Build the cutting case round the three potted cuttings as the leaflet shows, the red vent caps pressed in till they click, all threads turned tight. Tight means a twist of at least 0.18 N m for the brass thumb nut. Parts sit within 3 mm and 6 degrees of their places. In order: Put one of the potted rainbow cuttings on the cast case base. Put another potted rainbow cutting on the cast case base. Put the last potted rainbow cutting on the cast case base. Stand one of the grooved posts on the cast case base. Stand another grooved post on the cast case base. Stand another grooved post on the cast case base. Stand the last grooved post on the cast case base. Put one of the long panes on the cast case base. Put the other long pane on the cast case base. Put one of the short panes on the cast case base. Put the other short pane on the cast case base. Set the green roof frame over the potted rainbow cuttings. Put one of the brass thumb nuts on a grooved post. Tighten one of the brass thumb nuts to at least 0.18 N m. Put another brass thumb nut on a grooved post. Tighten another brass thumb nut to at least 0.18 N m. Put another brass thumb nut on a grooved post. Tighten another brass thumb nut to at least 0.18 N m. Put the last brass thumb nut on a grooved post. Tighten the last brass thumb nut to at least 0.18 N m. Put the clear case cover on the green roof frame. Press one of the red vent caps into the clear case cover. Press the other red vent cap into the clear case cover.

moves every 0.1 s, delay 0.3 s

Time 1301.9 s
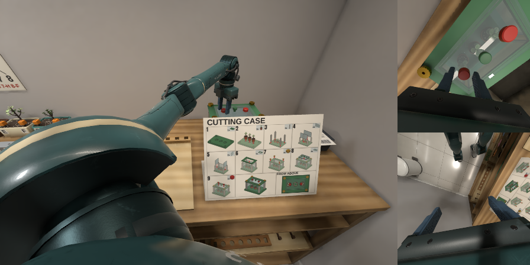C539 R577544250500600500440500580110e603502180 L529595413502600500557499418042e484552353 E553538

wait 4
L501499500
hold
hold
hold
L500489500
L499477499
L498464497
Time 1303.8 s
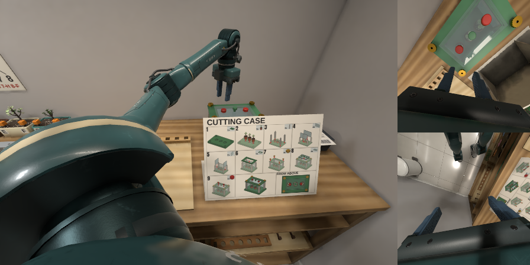C539 R578544250500600500440500580110e603502180 L522571398502600502557500418042e464545355 E553538

hold
hold
hold
hold
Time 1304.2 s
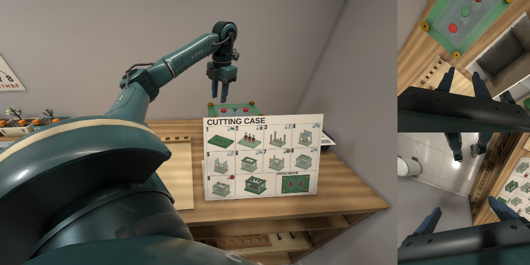C539 R577544250500600500440500580110e603502180 L518568388501600501557500418042e456543355 E553538

hold
hold
hold
hold
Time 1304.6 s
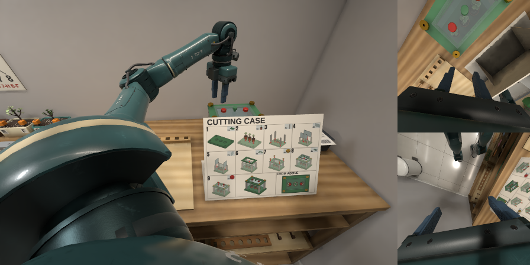C539 R577544250500600500440500580110e603502180 L518568388501600501557500418042e457543355 E553538

hold
hold
hold
hold
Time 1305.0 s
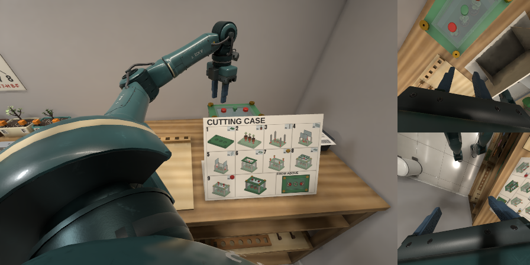C539 R577544250500600500440500580110e603502180 L518568388501600501557500418042e457543355 E553538

hold
hold
hold
hold
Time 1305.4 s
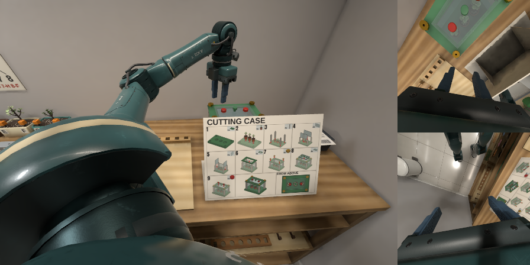C539 R577544250500600500440500580110e603502180 L518568388501600501557500418042e457543355 E553538

done
